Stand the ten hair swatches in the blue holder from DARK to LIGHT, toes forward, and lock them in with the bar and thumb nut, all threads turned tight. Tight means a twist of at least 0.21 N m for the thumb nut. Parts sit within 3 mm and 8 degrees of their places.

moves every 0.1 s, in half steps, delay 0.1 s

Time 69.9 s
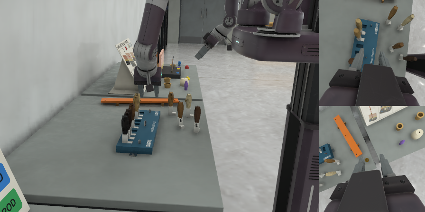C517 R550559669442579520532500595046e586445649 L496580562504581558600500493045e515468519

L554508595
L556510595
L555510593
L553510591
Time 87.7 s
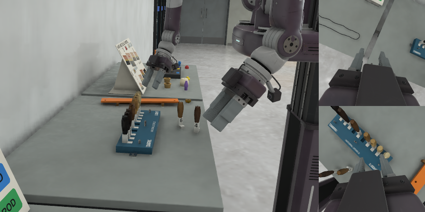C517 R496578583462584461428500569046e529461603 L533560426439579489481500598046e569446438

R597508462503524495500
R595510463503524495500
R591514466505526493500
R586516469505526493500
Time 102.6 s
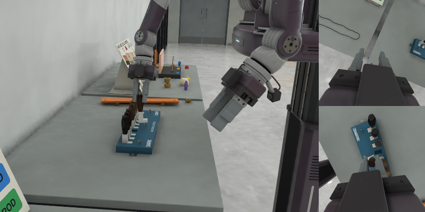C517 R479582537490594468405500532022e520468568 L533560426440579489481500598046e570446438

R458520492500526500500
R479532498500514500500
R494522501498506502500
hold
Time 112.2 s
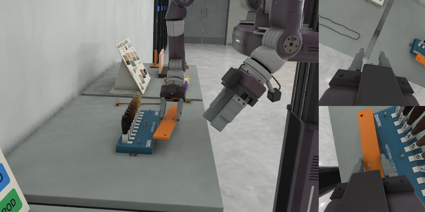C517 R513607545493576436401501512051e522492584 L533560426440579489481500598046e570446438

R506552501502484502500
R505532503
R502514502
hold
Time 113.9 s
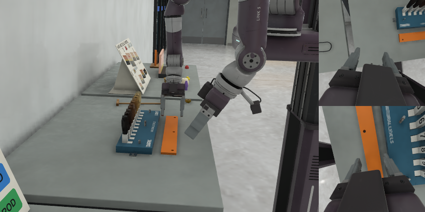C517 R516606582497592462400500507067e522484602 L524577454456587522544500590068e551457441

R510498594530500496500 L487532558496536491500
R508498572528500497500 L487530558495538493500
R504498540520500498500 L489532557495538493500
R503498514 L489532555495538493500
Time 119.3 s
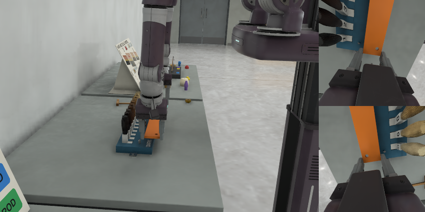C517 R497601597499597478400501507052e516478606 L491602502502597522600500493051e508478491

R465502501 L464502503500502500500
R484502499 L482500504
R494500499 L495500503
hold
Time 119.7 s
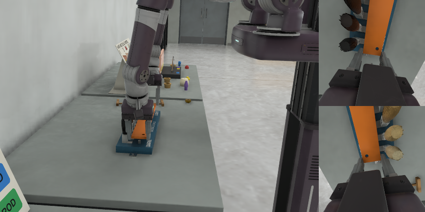C517 R492602597499597478400501508051e515480606 L485602502502598522600500493051e507480492

hold
L504498501
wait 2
R492498500 L492498502
R482498502 L482498504
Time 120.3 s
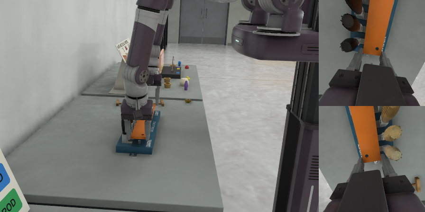C517 R491602597499597478400500508051e515480606 L485602502502598522600500493051e507480492

R486500503 L488498502
R496500501 L498500502
R502504500 L502504500
R504508499 L504508499
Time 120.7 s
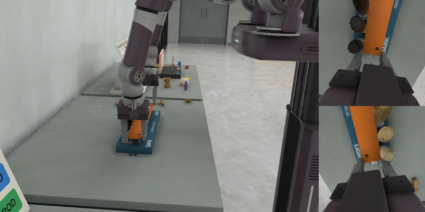C517 R489603598499597478400500508051e515482606 L482603503502598522600500493051e507482492

R502508500 L504510499
R502508500 L502508500
hold
hold
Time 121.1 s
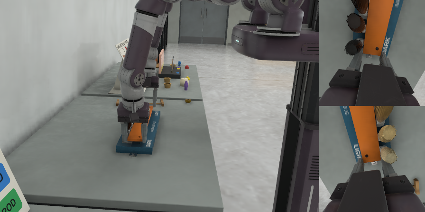C517 R489605598499597478400500508051e515484606 L482605503502597522600500493051e507484492

hold
hold
hold
R502502500 L502502502
R502506500 L502506502
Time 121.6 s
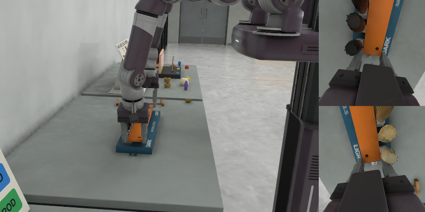C517 R489605598499597478400500508051e515484606 L482605503502597522600500493051e507484492

R502508500 L504508501
R502508500 L504508499
hold
hold
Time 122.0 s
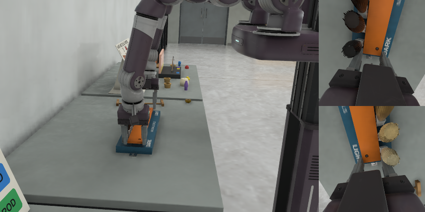C517 R489607598499597478400501508051e515486606 L483607503502597522600500493051e507486492

hold
R502502500 L502502502
R502508500 L502508502
R502508500 L502508502
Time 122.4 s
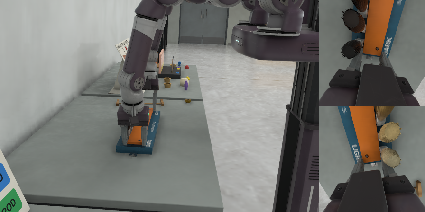C517 R489608598499597478400500508051e515487606 L483608503502597522600500493051e507487492

R502504500500500500510 L502504500500500500511
hold
R502500500
hold
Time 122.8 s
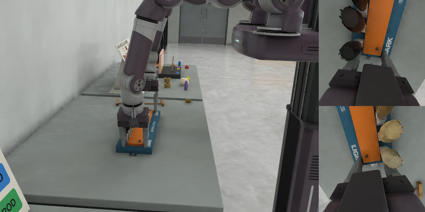C517 R489609598499597478400500508061e515488606 L482609503502597522600500493062e507488492

R502498502 L504496499
R504484507 L502484491
R505466515 L501466484
R512454520496506501500 L507452482502494500500
R523454524494512501500 L515446481504486499500
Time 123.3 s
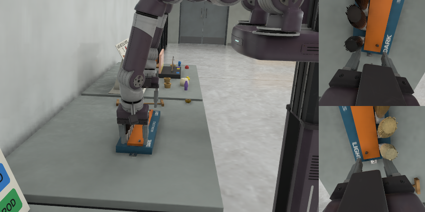C517 R489603601498597477400500509061e516482609 L483603500501597523600500495062e507482490

R540470539490522502500 L523452471506476501500
R555486552486530503488 L531460461508468500484
R563496561484532503500 L536464454508464500500
R562500563485532505500 L535466452509464502500
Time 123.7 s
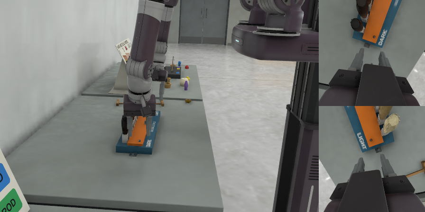C517 R500599611491595469404500529049e521477622 L488594492495596528599500516046e510471480

R561502561485534505500 L537470450509464502500
R561502561487534505500 L537470450509464502500
R559502562487532507500 L537470450507464503500
R558504564487532509500 L537470450507464503500
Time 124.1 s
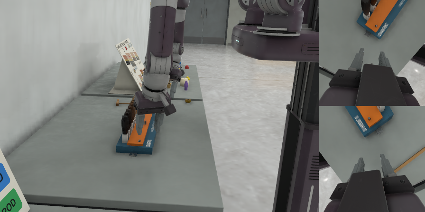C517 R514600627476590462416500554049e533479641 L497586480484594531589501545046e516465468

R558504564487534509500 L535472450507464503500
R558504566489534508500 L535472448507462505500
R558504566490534510500 L536472446507464505500
R558504566490534510500 L536472446507464505500
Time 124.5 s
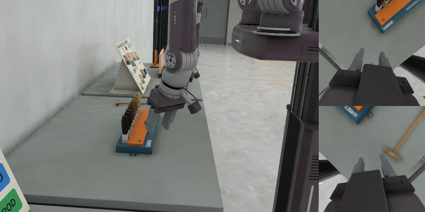C517 R525601639462585463430500571049e551483656 L504581470473592530576501565046e525459456

R558504566490532512500 L534472446507464505500
R554504565492532512500 L534472444505464505500
R545504554492534512500 L536472444505464507500
R533502542492532512500 L536472444504462507500
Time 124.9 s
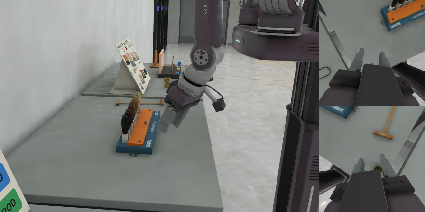C517 R537602654444577469452500588049e570488666 L512574457460588525553500585046e536455446

R517500523495520507500 L536474444504464507500
R505498507 L534472444504464507500
L533472442504464507500
R500498498502500500500 L535474442504464507500
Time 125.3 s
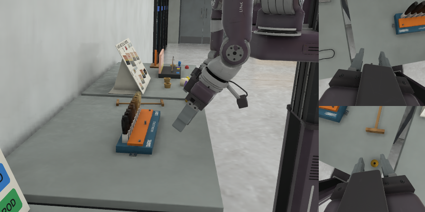C517 R538602656441575471457500590049e575490667 L520568445449585515528500596046e549451439

L535474442502464508500
L537472442502464508500
L537472442502462508500
L535472442500462508500
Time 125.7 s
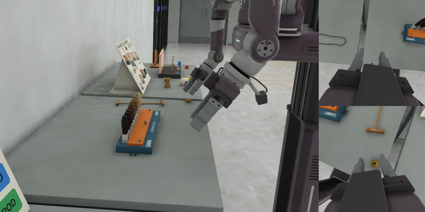C517 R538602656441576472457500590049e574489667 L527563434443582503504500600046e561447435

L532476447500464508500
L528480454499466506500
L515488473499478504500
L504496491
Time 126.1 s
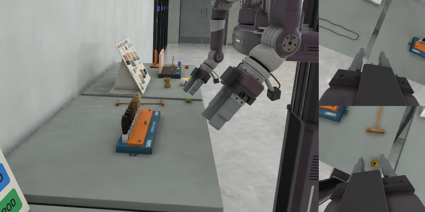C517 R538602656441576472457500590049e574489667 L533559425439579489481500598046e568445435

R500500500
hold
hold
hold
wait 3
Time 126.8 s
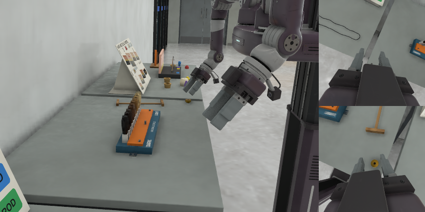C517 R538602656441576472457500590049e574489667 L532559425440579488481500598046e568445434

R500500500 L498500500
hold
hold
hold
R496520501500500500496
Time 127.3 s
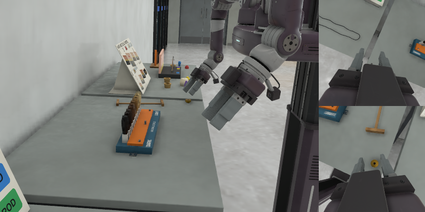C517 R538602656441576472457500590049e574490667 L532559425440579489481500598046e568445435

R494540501
R496544501
R498536500
R498526500
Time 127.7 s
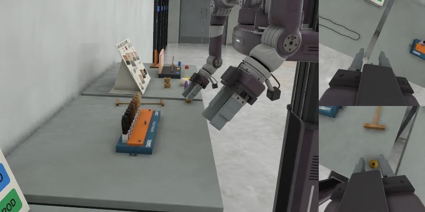C517 R537611656441575471457500590045e574498666 L532559425440579489481500598046e568445435

R500518500
R502510500
hold
hold
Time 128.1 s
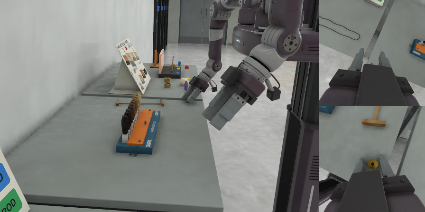C517 R537613656441576472457500590045e574501666 L532559425440579489481500598046e568445435

R500498500500500500469
hold
hold
hold
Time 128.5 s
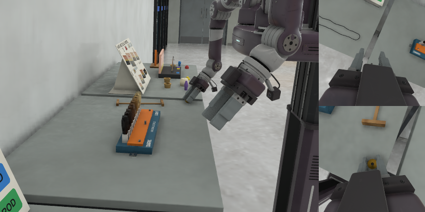C517 R537613656441576472457500590028e574501666 L532559425440579489481500598046e568445435

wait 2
R493478487
R486458468
R472458440500502500500
R461468418
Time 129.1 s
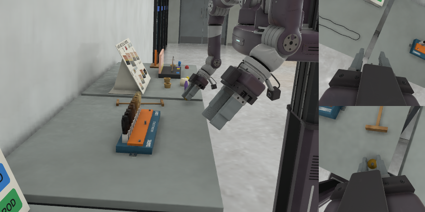C517 R534607649441576472458500591028e569494664 L532559425440579488481500598046e568445435

R457474407
R457478407
R457482405498502502500
R457482407
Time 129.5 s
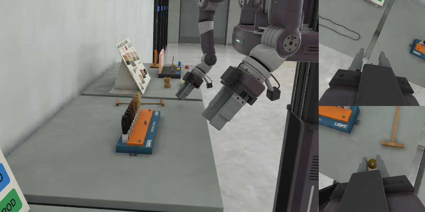C517 R524603629441576473459500591028e553491655 L532559425440579488481500598046e568445435

R457484407500502500500
R457484405
R457484405
R457486405498502502500
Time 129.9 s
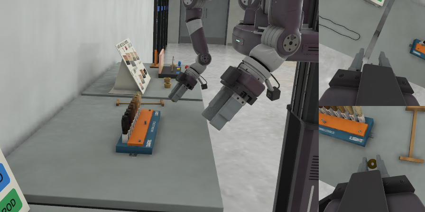C517 R513599607440576474460500592028e535489636 L532559425440579488481500598046e568445435

R457486407
R457486407500502502500
R455486407
R455486405
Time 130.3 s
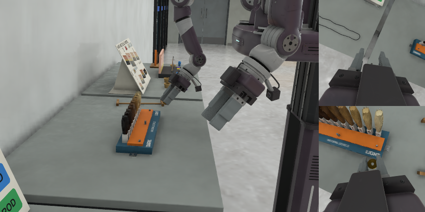C517 R503597586440576475461499592028e522487608 L532560425440579488481500598046e568445435

R457488407498502500500
R457488407
R457490407
R457492409500502500500
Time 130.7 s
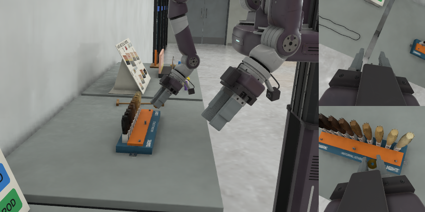C517 R495595568439575475462500593028e520483582 L532560425440579489481500598046e568445435

R458498411
R461502416
R474516442500500500500
R488524472
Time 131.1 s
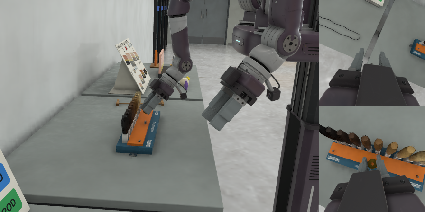C517 R486597551439576476464500593028e523484565 L532560425440579489481500598046e568445435

R496518493
hold
hold
hold
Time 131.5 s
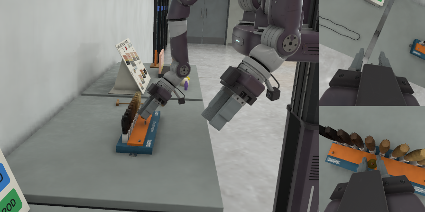C517 R486599549439576476463500593028e523486564 L532559425440579489481500598046e568445435

hold
hold
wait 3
R503498504
hold
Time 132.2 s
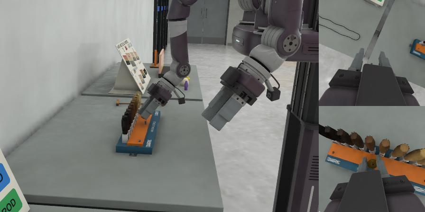C517 R486599549439576476463500593028e523486564 L532560425440579489481500598046e568445435

hold
hold
R509504504
R513510506
R509510504
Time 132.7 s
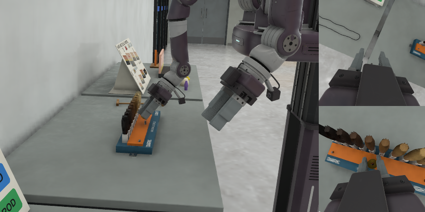C517 R487600550439576476463500593028e523487564 L532560425440579489481500598046e568445435

R502504502
R496502499
R493504497
R498504500
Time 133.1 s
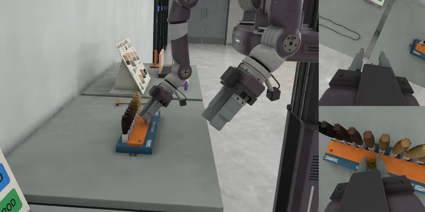C517 R487602550439576476463500593028e523489564 L532560425440579489481500598046e568445435

R505504503
R505502503
hold
hold
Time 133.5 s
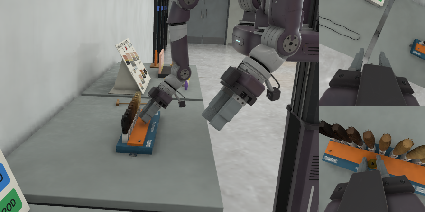C517 R486603550439575476463500593028e523490564 L532560425440579489481500598046e568445435

R502504502
R502508502500500500510
hold
R502500502
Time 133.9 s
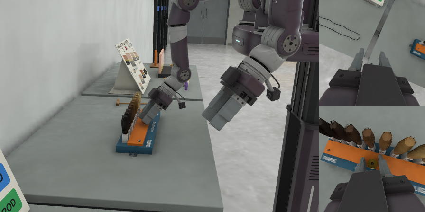C517 R487604550439576476463500593038e523491564 L532560425440579489481500598046e568445435

hold
R502498502502500498500
R503498504506500487500
R503498504511500473500
R502498502513500465500
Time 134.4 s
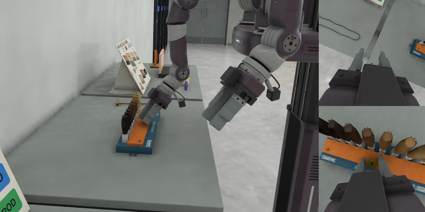C517 R487604550447582479463500593038e523488564 L532560425440579489481500598046e568445435

R504500501515500462500
R505502503515500462500
R507502503513500463500
R505502505513502465500
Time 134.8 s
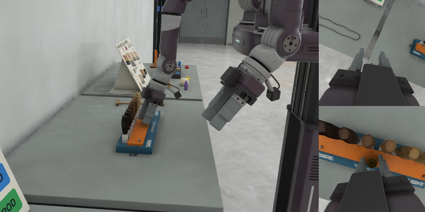C517 R488605550471595488463500593038e521483564 L532560425440579489481500598046e568445435

R505502505515502464500
R507502503515500462500
R507502503513500465500
R505502503508500478500
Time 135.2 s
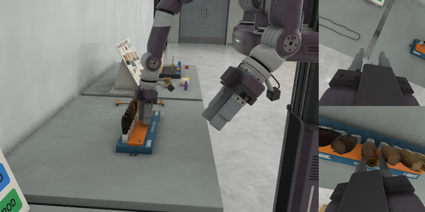C517 R488606551497600499464500593038e520486563 L532560425440579489481500598046e568445435

hold
hold
hold
hold
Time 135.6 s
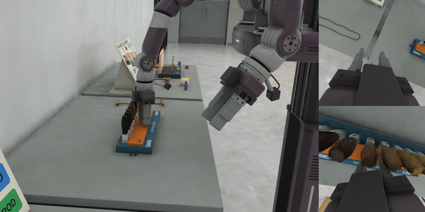C517 R489606551500600500464500593038e520487563 L532560425440579489481500598046e568445435

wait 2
R504498499
R506498499500492500500
R504498501500456500500
R502498502498418500500
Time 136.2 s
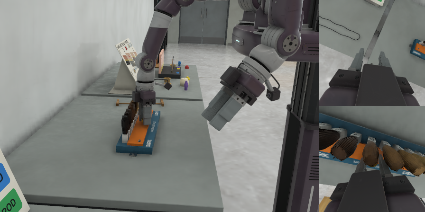C517 R489606550500600500452500588038e520487562 L532560425440579489481500598046e568445435

R502498502498398500500
R502498502500394500500
R502498502500394500500
R502498502500394500500
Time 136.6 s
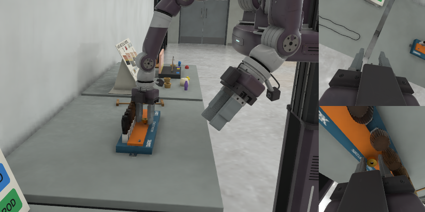C517 R489606550500600500404500530038e520487563 L532560425440579489481500598046e568445435

R502498502500394500500
R502498502500402500500
R500498502498438500500
hold
